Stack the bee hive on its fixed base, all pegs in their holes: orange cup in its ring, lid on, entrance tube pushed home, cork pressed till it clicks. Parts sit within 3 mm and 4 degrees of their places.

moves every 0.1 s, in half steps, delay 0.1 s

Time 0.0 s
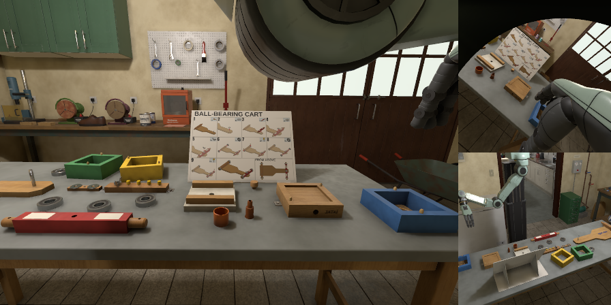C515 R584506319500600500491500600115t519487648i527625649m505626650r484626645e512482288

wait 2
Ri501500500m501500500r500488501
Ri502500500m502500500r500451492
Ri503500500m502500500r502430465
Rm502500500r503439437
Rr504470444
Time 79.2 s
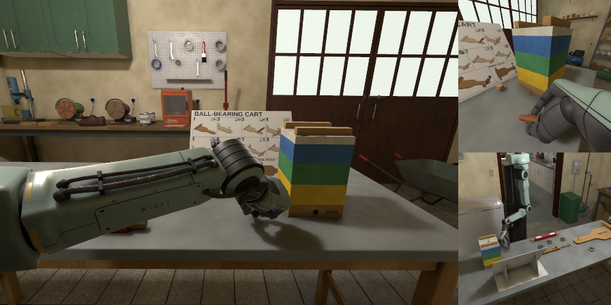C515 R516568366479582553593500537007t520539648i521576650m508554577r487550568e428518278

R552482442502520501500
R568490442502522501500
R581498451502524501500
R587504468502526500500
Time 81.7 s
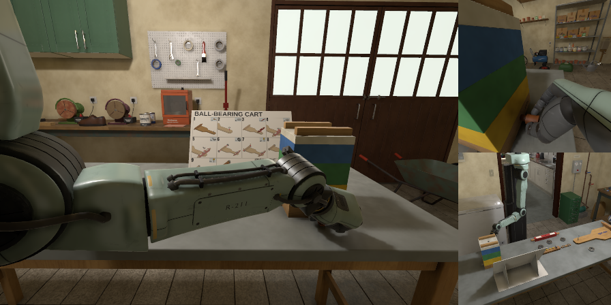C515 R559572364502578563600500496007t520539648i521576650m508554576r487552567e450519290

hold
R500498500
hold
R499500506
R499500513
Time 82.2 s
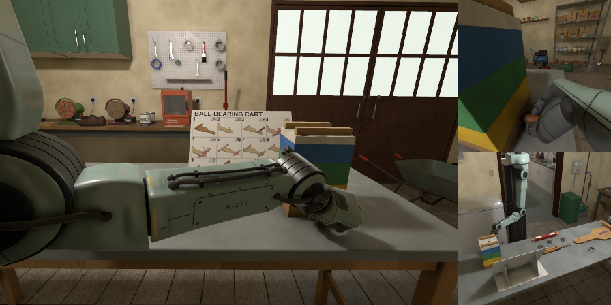C515 R559572365502578563600500496007t520539648i521576650m508554576r487552567e450519290

R499500515
R499500513
R499500513
R500500510
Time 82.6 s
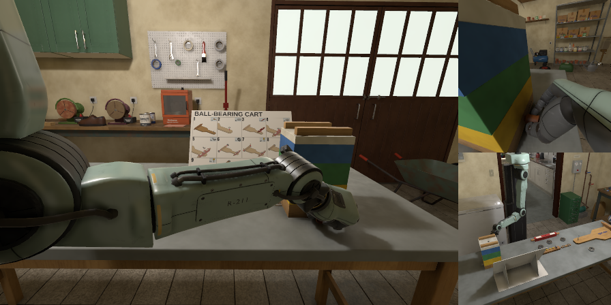C515 R559572367502578563600500496007t520539648i521576650m508554576r487552567e451519291

R499500506
hold
hold
Rt502507498i501492498
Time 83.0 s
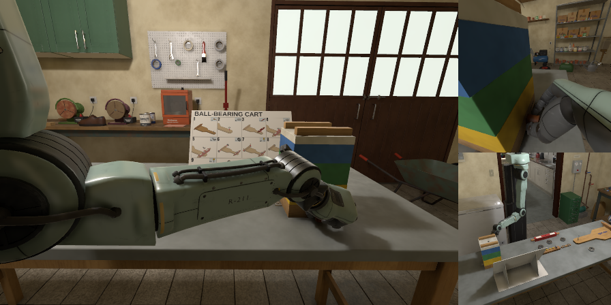C515 R559572369502578563600500496007t519539648i521576650m508554576r487552567e452519291

Rt501500500i500500501
Rt500499500i500501500
hold
R500500502t500499500i500500499
Rt500498500i500501500
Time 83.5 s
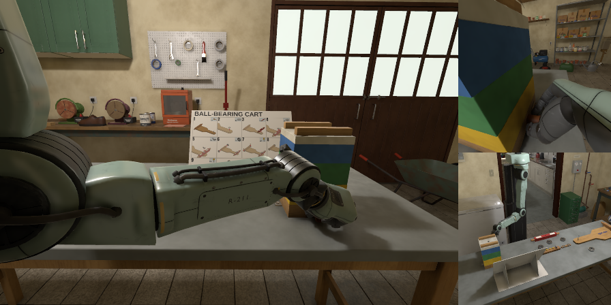C515 R559572369502578563600500496009t519538648i520578650m508554576r487552567e452519291

Rt500494500i499505500m500500501r500500501
Rt500490500i499508500m500501504r500498505
Rt500490500i499508500m500498508r500499506
Ri500504500m500498510r500499506
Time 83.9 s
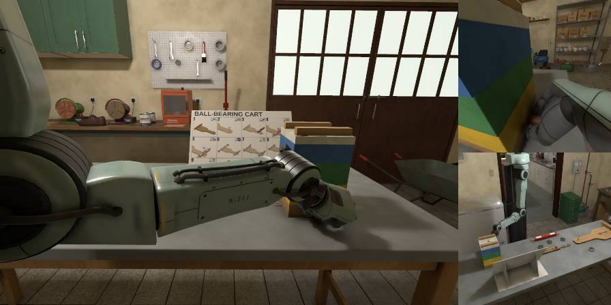C515 R559572369502578563600500496017t519533649i520583650m508554577r487552569e452519291

Rr500499506
Rm500501504r500498505
Rt501499500m500500503r500498505
hold
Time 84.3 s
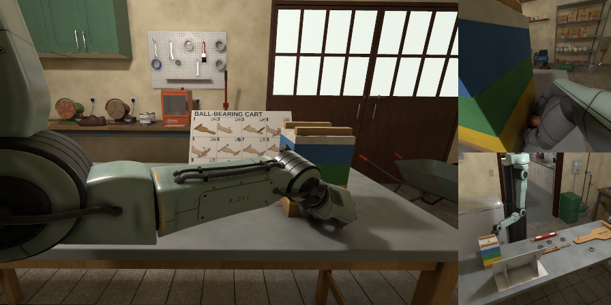C515 R559572369502578563600500496025t519526648i520587650m508553587r487550577e452519291

hold
R500482490t500499500i500501500m500500501
R496462476498500500500
R481448465494498501500
